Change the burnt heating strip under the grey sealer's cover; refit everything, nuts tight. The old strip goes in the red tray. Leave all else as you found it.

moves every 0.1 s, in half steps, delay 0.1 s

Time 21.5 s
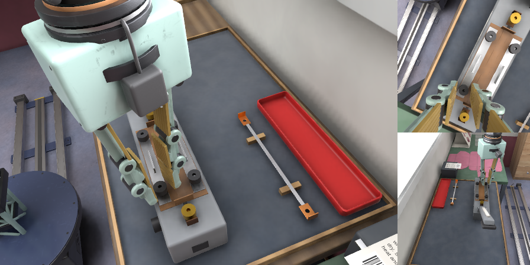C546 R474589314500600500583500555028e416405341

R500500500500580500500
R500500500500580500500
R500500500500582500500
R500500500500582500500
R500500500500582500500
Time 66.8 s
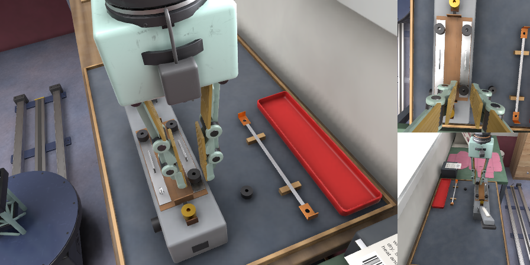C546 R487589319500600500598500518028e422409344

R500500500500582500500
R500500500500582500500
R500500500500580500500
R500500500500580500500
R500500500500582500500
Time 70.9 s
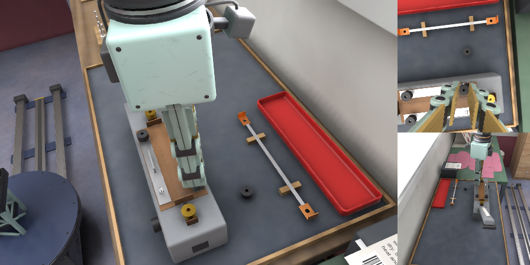C546 R487589319500600500516500401018e421409344

R501500502500418500500
R500500500502418499500
R500500500502416499500
R501500502500416500500
R501500502500416500500
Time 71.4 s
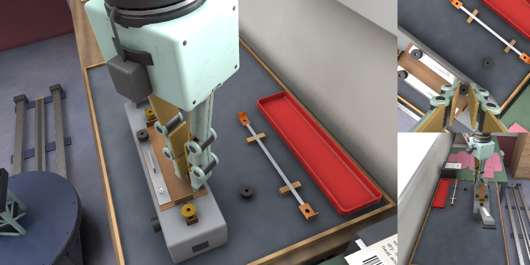C546 R487589319500600500581500441018e421409344

R500500500500418500500
R500500500500418500500
R501500502500416500500
R500500500500416500500
R500500500500416500500
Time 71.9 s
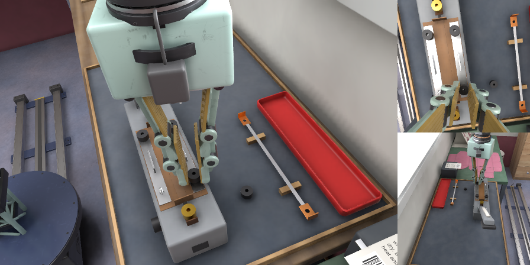C546 R487589319500600500599500514018e422409345

R500500500500418500500
R500498500500438500500
R500498500500472500500
R500498500
R500498500500500500500
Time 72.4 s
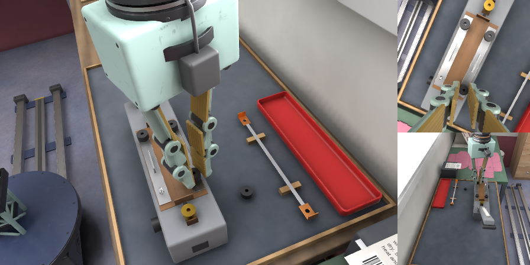C546 R487588319500600500580500560018e421409345

hold
R500498500
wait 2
R500490500
R500480500500504500500
R502474503500520500500
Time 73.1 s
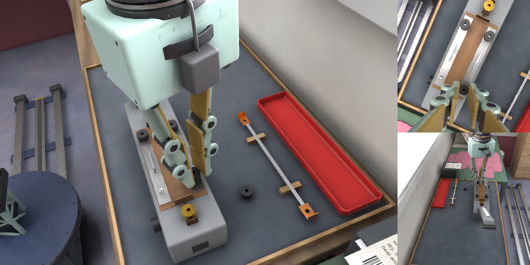C546 R487587319500600500580500560018e421408345

R506482506500538500500
R515490514501556502500
R525496522500568500500
R532500530500574500500
R533500531500576500500
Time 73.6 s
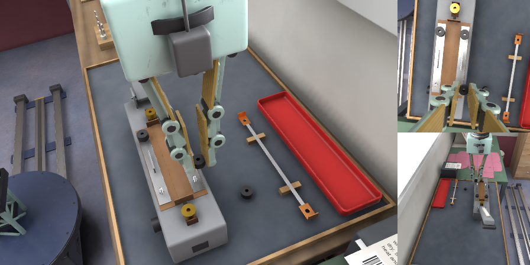C546 R490583321500600500597500525018e420407348

R532500530502576499500
R531502528501578497500
R527506526501578497500
R526510524499576498500
R522516517500576500500
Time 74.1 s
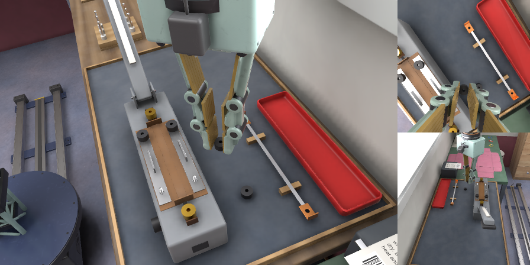C546 R498584329500600500590500456018e425409353

R515522514502578499500
R510530508501578497500
R506536506501578497500
R504540502501578497500
R501542502500576500500
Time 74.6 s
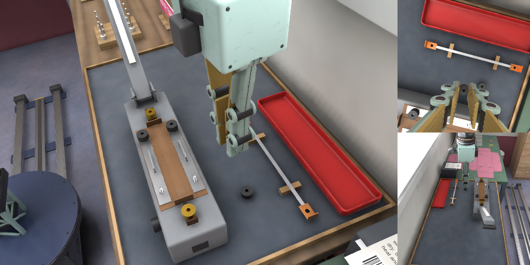C546 R502590332500600500538500408018e430415354

R498544501500578500500
R500542500500578500500
R500538500500568500500
R500534500500554500500
R500526500499534498500
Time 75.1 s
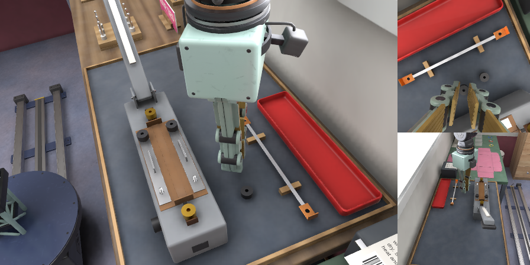C546 R502601332499600500470500404018e435422352

R500518500499516498500
hold
hold
hold
hold
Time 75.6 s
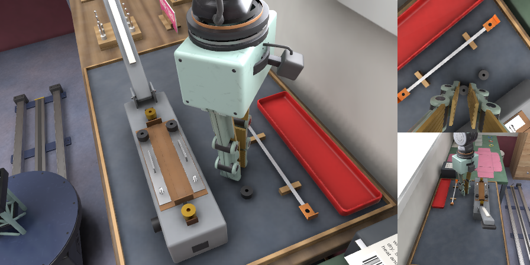C546 R502605332500600500455500411018e437424352

hold
R500500500500500500510
hold
hold
hold
hold
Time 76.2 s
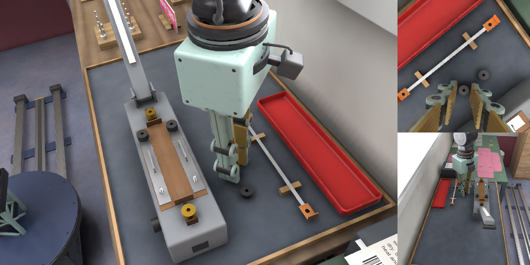C546 R502605332500600500455500411028e437424352

hold
R500488500
R500476500500502500500
R500468500500516500500
R500470500500534500500
R500464500500554500500
R500456500500570500500
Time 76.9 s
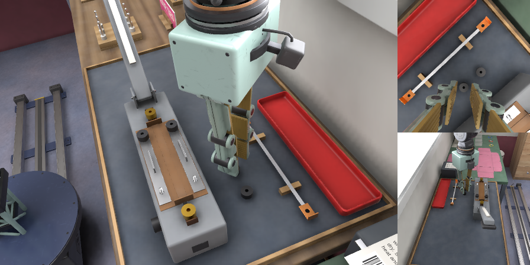C546 R502600332500600500445500417028e434420353

R500454500501576502500
R498454501501578502500
R495458503500578500500
R490462506500576500500
R484470508500576500500
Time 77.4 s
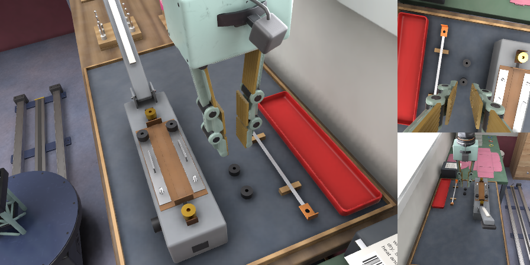C546 R502589333500600500407500464028e429413354

R478476511501578502500
R472484515501578502500
R466490518501576502500
R461496521500576500500
R460498522500578500500
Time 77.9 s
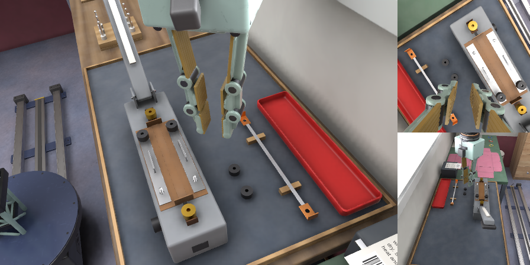C546 R495582336500600500408500540028e423406357

R457498521501578502500
R457502521501578502500
R456502524501578502500
R456498524501576502500
R461500521501570502500
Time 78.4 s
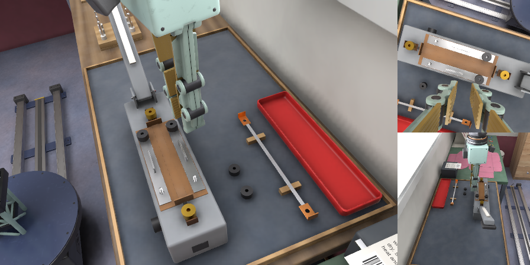C546 R484582342501600499458501591028e418401360

R468502517501560502500
R479506512501538502500
R491510505501516502500
R498510501501504502500
hold
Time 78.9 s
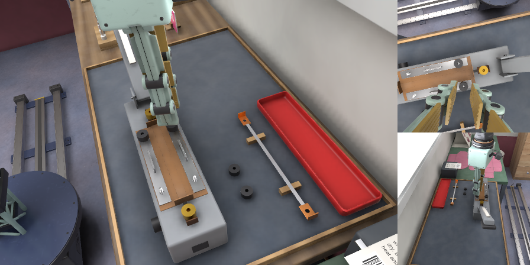C546 R477583346501600499501501600028e416398362

hold
hold
hold
R500512500
R500524500
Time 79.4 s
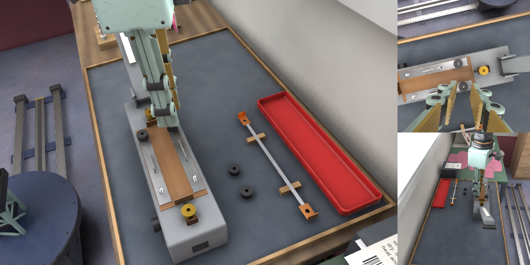C546 R477584346500600500501500600028e417399362

R500528500
R500522500
hold
R500504500
hold
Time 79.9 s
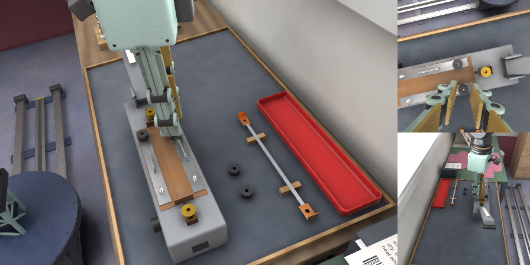C546 R477589346500600500501500600028e420402361

R500500500500500500472
hold
hold
hold
hold
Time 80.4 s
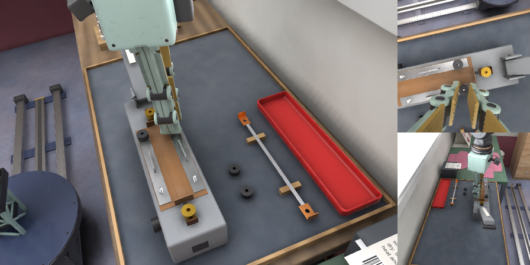C546 R477589346500600500501500600018e420402361

hold
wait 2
R500500500500466500500
R500500500500432500500
R500500500500416500500
R500500500500416500500
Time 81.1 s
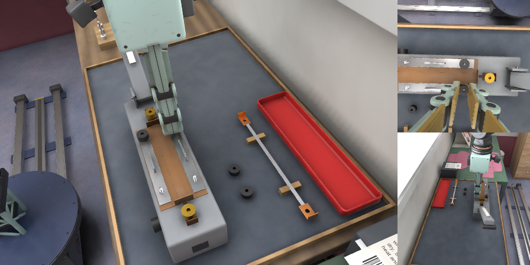C546 R477589346500600500469500595018e420402361

R500500500500418500500
R500500500500418500500
R500500500500416500500
R500500500500418500500
R500500500500418500500
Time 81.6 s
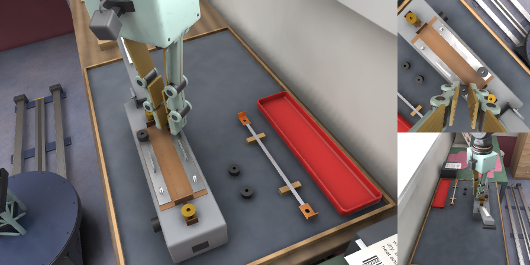C546 R477589346500600500412500547018e420402361

R500500500500418500500
R500500500500418500500
R500500500500416500500
R498500501500416500500
R498500501500416500500
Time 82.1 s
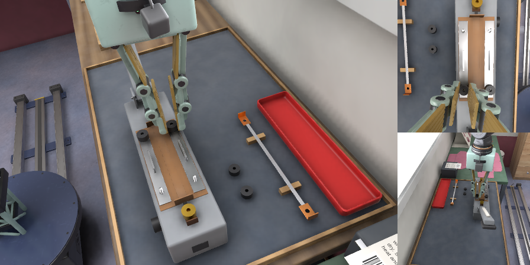C546 R477589346500600500404500473018e420402361

R498500501500418500500
R500500500500418500500
R500500500500418500500
R500500500500416500500
R500500500500416500500
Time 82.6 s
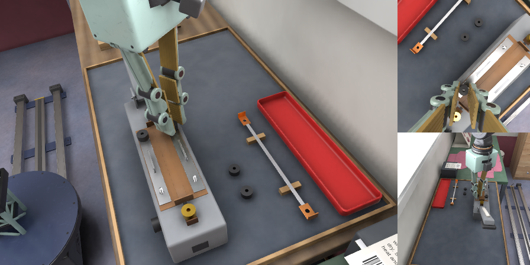C546 R477589346500600500450500414018e420402361

R500500500501418502500
R500500500500418500500
R498500501500416500500
R498500501500416500500
R500500500498418501500
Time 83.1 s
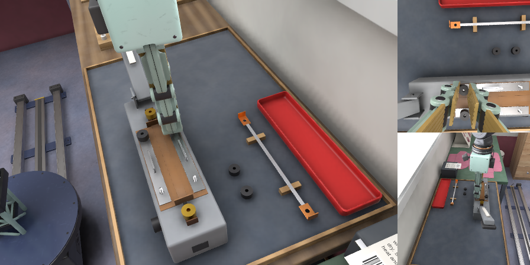C546 R477589346500600500524500403018e420402361

R500500500500418500500
R500500500500418500500
R500500500500416500500
R500500500498416501500
R500500500500418500500
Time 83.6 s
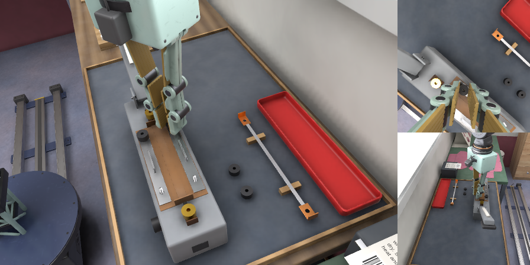C546 R477589346500600500585500447018e420402361

R500500500500418500500
R500500500500418500500
R500500500500416500500
R500500500500416500500
R500500500500418500500
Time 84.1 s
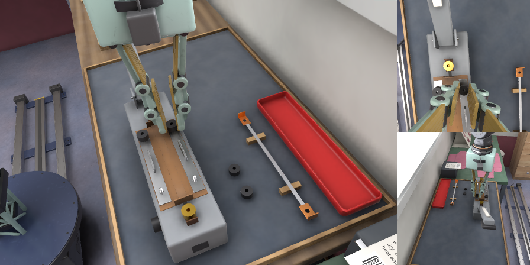C546 R477589346500600500598500521018e420402361

R500500500500418500500
R500500500500418500500
R500500500500418500500
R500500500500426500510
R500500500500456500500
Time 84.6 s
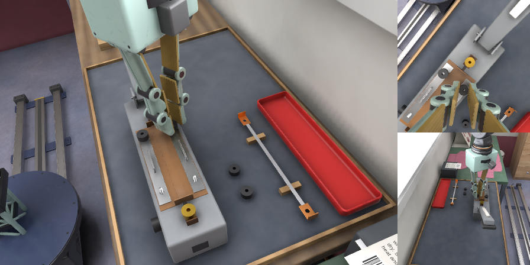C546 R477589346500600500557500582018e420402361

hold
hold
R500500500500512500500
R500500500500540500500
R500500500500568500500
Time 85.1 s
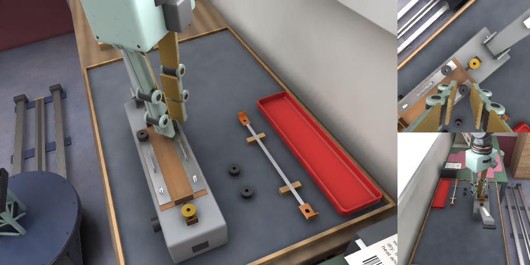C546 R477589346500600500552500586028e420402361

R500500500500582500500
R500500500500584500500
R500500500500582500500
R500500500500580500500
R500500500500580500500
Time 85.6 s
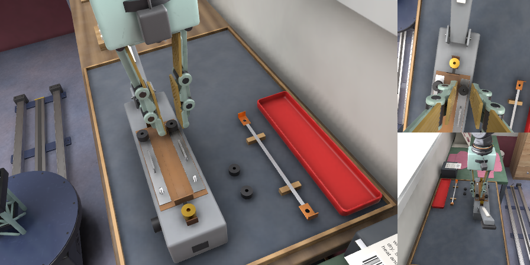C546 R477589346500600500596500529028e420402361

R500500500500582500500
R500500500500582500500
R500500500500582500500
R501500502500582500500
R500502500498580501500
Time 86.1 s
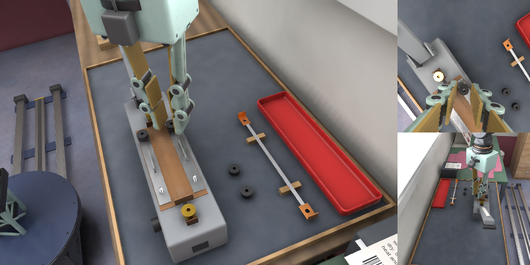C546 R477589346500600501589500455028e420402360

R500500500498580501500
R500500500500582500500
R500500500500582500500
R500498500500582500500
R500500500500580500500
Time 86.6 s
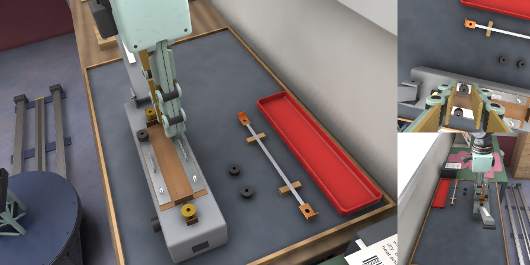C546 R477589346500600500534500406028e420402361

R500500500500580500500
R500500500500582500500
R500500500500582500500
R500500500500582500500
R500500500500582500500
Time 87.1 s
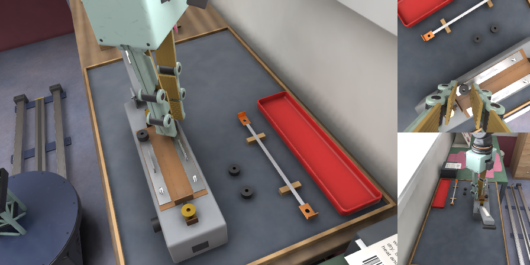C546 R477589346500600500461500408028e420402361

R500500500500580500500
R500500500500580500500
R500500500500582500500
R500500500500582500500
R500500500500580500500
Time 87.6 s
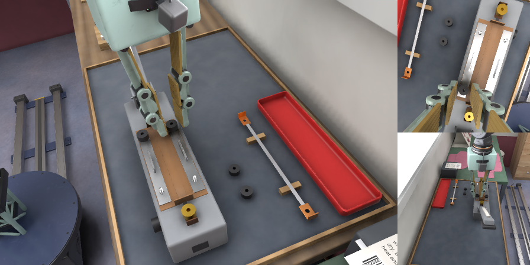C546 R477589346500600500408500460028e420402361

R500500500500582500500
R500500500500582500500
R500500500500582500500
R500500500500580500500
R500500500500580500500
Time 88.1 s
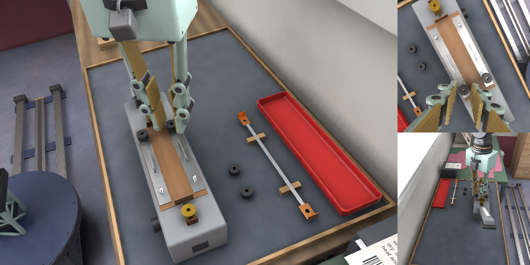C546 R477589346500600500406500534028e420402361

R500500500500582500500
R500500500500582500500
R500500500500582500500
R500500500500578500500
R500500500500554500500
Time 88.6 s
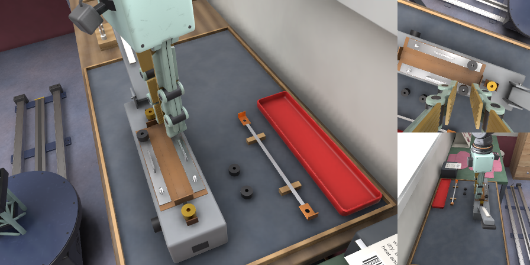C546 R477589346500600500455500589028e420402361

hold
hold
R500500500500500500472
hold
hold
hold
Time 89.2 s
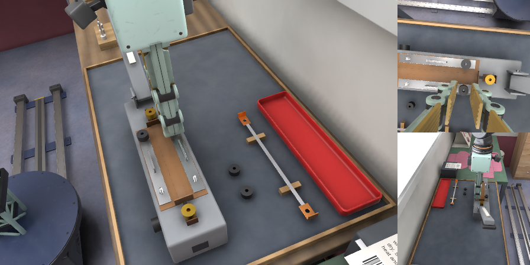C546 R477589346500600500471500596027e420402361

hold
hold
hold
hold
R501500502500466500500
R501500502500432500500
